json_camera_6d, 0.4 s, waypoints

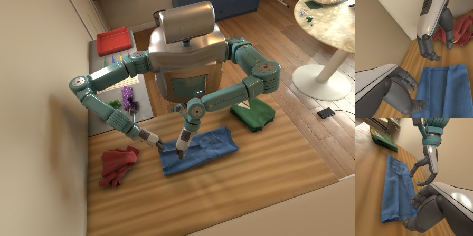R -101 133 801, 17 56 81, 90 25 -36, 33, tips 15 23 124, 21 71 125, 4 71 125. L 33 143 773, 12 54 84, 46 -77 43, 33, tips 15 -23 124, 21 -71 126, 4 -71 125. Base. Camera 818, -12 -54 -83
{"right": {"position": [-0.101, 0.133, 0.801], "rotation": [0.407, -0.788, 0.463, 0.897, 0.250, -0.364], "gripper": 0.033, "thumb": [0.015, 0.023, 0.124], "index": [0.021, 0.071, 0.125], "middle": [0.004, 0.071, 0.125]}, "left": {"position": [0.033, 0.143, 0.773], "rotation": [-0.878, -0.337, 0.339, 0.463, -0.774, 0.432], "gripper": 0.033, "thumb": [0.015, -0.023, 0.124], "index": [0.021, -0.071, 0.126], "middle": [0.004, -0.071, 0.125]}, "base": [0.000, 0.000, 0.000]}

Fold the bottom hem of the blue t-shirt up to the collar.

{"right": {"position": [-0.096, 0.128, 0.820], "rotation": [-0.029, -0.833, 0.552, 0.985, -0.117, -0.125], "gripper": 0.033, "thumb": [0.016, 0.024, 0.124], "index": [0.021, 0.070, 0.125], "middle": [0.004, 0.071, 0.125]}, "left": {"position": [-0.032, 0.199, 0.763], "rotation": [-0.552, -0.654, 0.518, 0.824, -0.525, 0.215], "gripper": 0.033, "thumb": [0.015, -0.023, 0.124], "index": [0.021, -0.070, 0.126], "middle": [0.004, -0.070, 0.125]}, "base": [0.000, 0.000, 0.000]}
